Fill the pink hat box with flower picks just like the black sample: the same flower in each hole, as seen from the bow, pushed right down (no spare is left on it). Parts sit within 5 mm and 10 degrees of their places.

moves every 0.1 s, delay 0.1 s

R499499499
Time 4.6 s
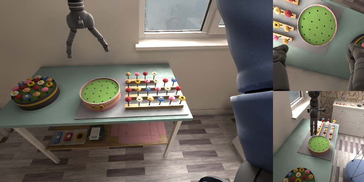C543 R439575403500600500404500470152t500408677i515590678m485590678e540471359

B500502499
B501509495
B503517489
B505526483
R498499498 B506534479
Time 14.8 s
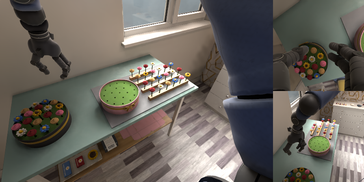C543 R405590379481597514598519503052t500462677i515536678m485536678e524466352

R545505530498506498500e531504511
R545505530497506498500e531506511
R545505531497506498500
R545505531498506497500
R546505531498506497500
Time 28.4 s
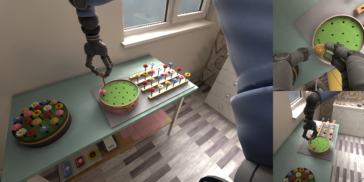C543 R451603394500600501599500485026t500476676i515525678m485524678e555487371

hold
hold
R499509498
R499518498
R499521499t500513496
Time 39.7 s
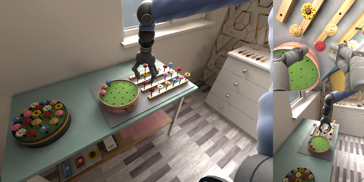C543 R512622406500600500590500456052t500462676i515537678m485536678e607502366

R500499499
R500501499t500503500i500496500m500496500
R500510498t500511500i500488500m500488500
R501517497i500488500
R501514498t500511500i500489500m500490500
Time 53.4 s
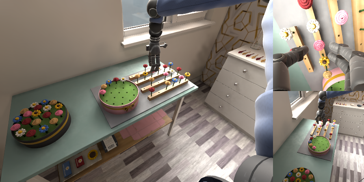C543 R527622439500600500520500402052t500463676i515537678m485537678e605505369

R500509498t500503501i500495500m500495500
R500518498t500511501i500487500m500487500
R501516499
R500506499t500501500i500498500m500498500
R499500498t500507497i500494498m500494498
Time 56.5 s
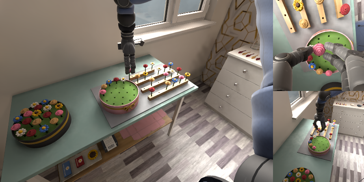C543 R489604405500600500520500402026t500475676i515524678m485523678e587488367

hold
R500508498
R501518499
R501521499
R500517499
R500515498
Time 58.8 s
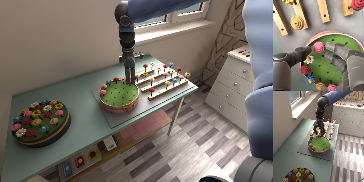C543 R489621406500600500521500402036t500470676i515529678m485528678e586497372

R532485523500488500500t500496500m500505500e519494491
R537495528500484500500e520499493
R540501530500482499500e519502494
R539500529501483499500e517502495
R540499529501483499500e518505496
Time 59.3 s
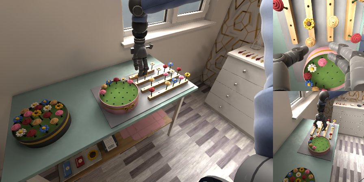C543 R506615419500600499543500410051t500462676i515537678m485536678e596493367

R539499528501482500500e521516500
R540500529501482500500e520517500
R540500530501482499500
R539499530501483499500
R539499529501483499500
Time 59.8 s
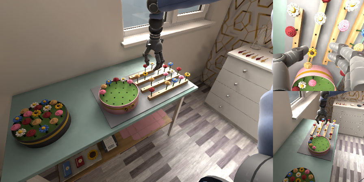C543 R527615435499600500570500429052t500462676i515537678m485536678e606498365

R540499529501482499500e508510501
R539500529500482499500e508514503
R539500529500482500500
R539500529501483499500
R537503527501483499500e500512505
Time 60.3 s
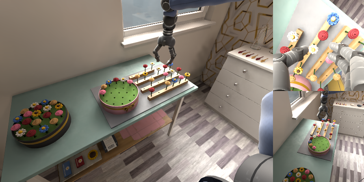C543 R549616451499600499590500456052t500462676i515537678m485536678e611502365

R534506525501484499500e501519508
R525512517501488499500
R513514509501491499500
R504508502
hold
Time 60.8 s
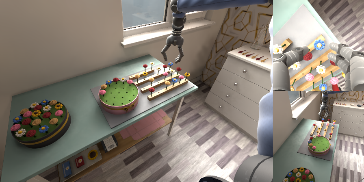C543 R564621463500600499598500480052t500462676i515537678m485536678e611507367

R499498498501500500500
hold
R499501499500500500500t500504500i500496500m500496500
R498509497t500512500i500488500m500489500
R498517495m500489500e503518506
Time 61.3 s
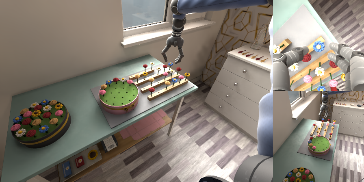C543 R564622463500600500598500481051t500463676i515536678m485536678e612508367

R499514496t500507500i500493500m500493500e505520505
R500506498t500505498i500496499m500496499e503516504
Rt500511496i500492497m500492497e501510503
R499499498t500512496i500491497m500492497
Rt500507498i500493498m500495499
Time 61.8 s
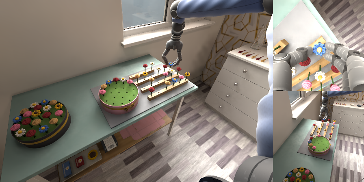C543 R564628462500600500598500481028t500475675i515526678m485524677e614514368

R499497499t500509498i500491498m500494499
R499486499t500511497i500489498m500493499
R499473498t500512496i500489497m500492498
R497458497t500513496i500487497m500491498e494482496
R494451494t500512496e490474494
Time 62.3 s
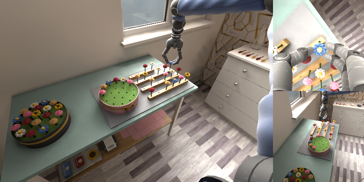C543 R564623462500600500598500481026t500476676i515526678m485523677e614511367

R484451485i500487496e492473492
R475461475t500514496i500487496m500490497
R466475467t500515495i500486495
R463490463
R460497461t500513495i500487496
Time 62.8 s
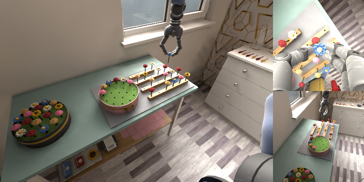C543 R554602453500600501598500481026t500476676i515525678m485523677e614499362

R459499461m500491497e497497500
R459499460t500512496i500488496e495496501
R459498460e494498502
R459498460m500492497e493499503
R458500459e490499504
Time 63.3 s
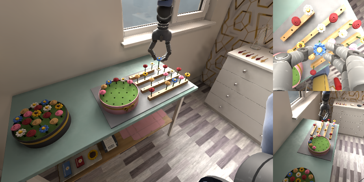C543 R533602432501600501598500481026t500476676i515525678m485523677e613496361

R458500460e488498505
R458499460e485496505
R459499460e482491504
R459499460e481491504
R460499461e481495506
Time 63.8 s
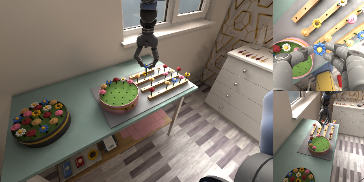C543 R512602412501600501598499481026t500476676i515525678m485523677e605491362

R463501464e481499507
R470504471e485501507
R480506481
R490504490
R496501496t500507498i500492498m500495499
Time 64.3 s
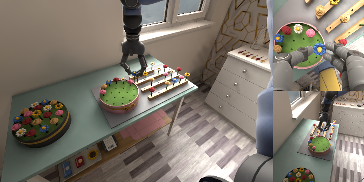C543 R496603396501600500598499481026t500476676i515525678m485523677e596489365

hold
R499498499500500501500
R499500498
R499508498
R499517498
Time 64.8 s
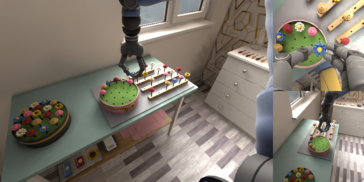C543 R495604395500600500598500481027t500475676i515525678m485523678e596490365

R499520498
R499518498
R500515498
R500515499
R500517500t500507498e498509505
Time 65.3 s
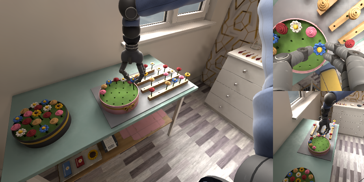C543 R495615394500600500598500481027t500475676i515525678m485523678e595496369

R500520500
R500520499
R501518500
R500510500
hold
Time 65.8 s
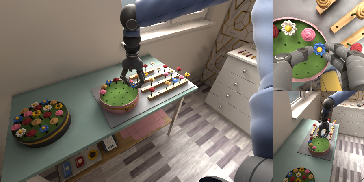C543 R495624395500600500598500481027t500475676i515525678m485523678e594500371

Rt500508497m500495498
Rt500510497i500490497m500493498
Rt500508498i500492498m500495499
R500500499t500502500i500497500m500498500
Rt500499500i500501500m500501500
R499499499t500498500i500502500m500502500
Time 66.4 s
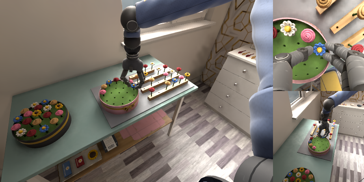C543 R495625395500600500598500481027t500475676i515525678m485523677e594501372

R499497498t500497500i500504500m500504500
R499488498t500496500i500505500m500505500
R500479501t500489500i500511500m500512501
R502474511500502500500i500508500m500510501
R505476524500505500500i500505500e501491495
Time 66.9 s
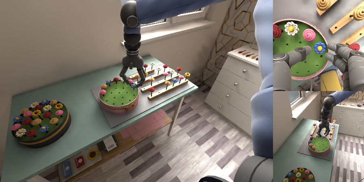C543 R495619396499600500598500481043t500467677i515534678m485532678e595499370

R508487536500509499500m500503500
R510498543500511499500
R510506545500512500500
R509510539501511500500
R506513526501509500500
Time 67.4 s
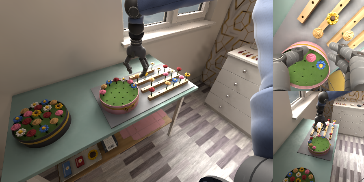C543 R500617417500600499593500463052t500462676i515537678m485536678e594499370

R503514513501506500500
R501509504501503499500
R500502500
hold
hold
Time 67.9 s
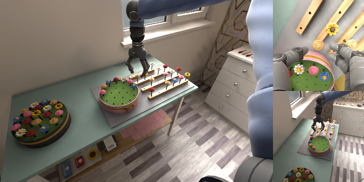C543 R501622423500600499590500457052t500462676i515537678m485536678e592503373

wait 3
R499498500
hold
R500498499
hold
hold
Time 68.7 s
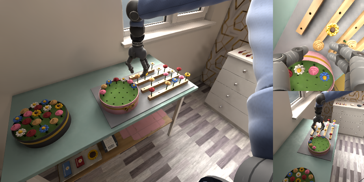C543 R501622423500600500590500457052t500462676i515537678m485536678e592503373

R498509500t500508500i500491500m500492500e497505503
R497518501t500512500i500487500m500488500e496510506
R497516501t500512500i500487500m500488500e496511506
R499507500t500502499i500497499m500498499e500507503
Rt500508498i500493498m500493498e501504501
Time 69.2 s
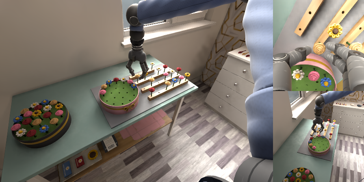C543 R501628424500600500590499457032t500472677i515526678m485527678e591506374

R500499498t500515495i500488496m500489497
R499499498t500521493i500484495m500485496
R499497499t500516494i500486495m500488496
R499487499t500512496i500488497m500491497
R499475499i500489497
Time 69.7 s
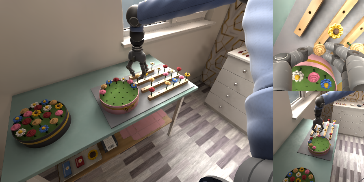C543 R501628424500600500590500457026t500475676i515525678m485524677e591506374

R499462497
R499454495t500511497e502478489
R498451487t500512496e503475487
R496454477t500514495i500487496m500490497e505477487
R495467464t500515495i500486496m500489497e508482488
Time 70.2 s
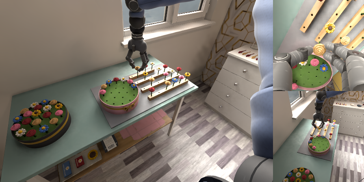C543 R500608421500600500590500457027t500475676i515525678m485524677e593496369

R493480454t500516494m500488496e505476484
R492491449e505479486
R491496447t500515495i500487496e506489491
R492501449499500500500e508498496
R494505453e506502499
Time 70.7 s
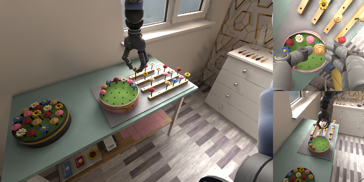C543 R497599399500600501590500457026t500475676i515524678m485523677e596485362

R495509467e503504502
R496513480
R497510490t500512496i500489497m500491497
Rt500509497i500491497m500493498
hold
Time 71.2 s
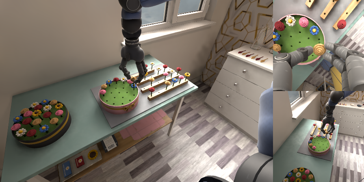C543 R495604384500600500590500456026t500475676i515524678m485523677e597486362

hold
R499508499
R499518499
R499521499
R499518499
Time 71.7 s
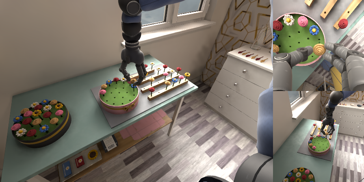C543 R495608384500600500590500457027t500475676i515524678m485523677e597488364

R500516499
R500515498
R500517498e500510506
R500520499e499512507
R500520499e499513507
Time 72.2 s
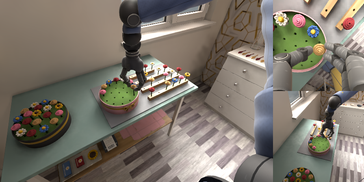C543 R495618383500600499590500456027t500475676i515524678m485523677e595493367

R500518499e500512506
R499510499
hold
Rt500511496i500490497m500491497
Rt500513496i500489497m500490497
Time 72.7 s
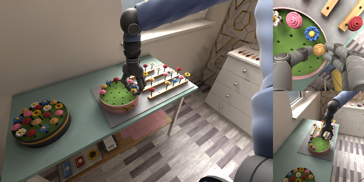C543 R495625384500600500590500456027t500475676i515524678m485523677e594497370

Rt500511497i500491498m500492498
R500500498t500504499i500497499m500497499
R500499498t500499500i500501500m500501500
Rt500498500i500502500m500502500
R500497499t500496500i500503500m500503500
R500487499t500496500i500504500m500504500
R501477501t500490500i500511500m500511500
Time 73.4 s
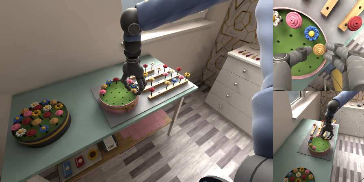C543 R496624383500600500590500456033t500471676i515527678m485526677e594497369

R507472511i500509500
R516476522m500508501e516492490
R523486534e518498492
R527496541e518505496
R529501543e516509498
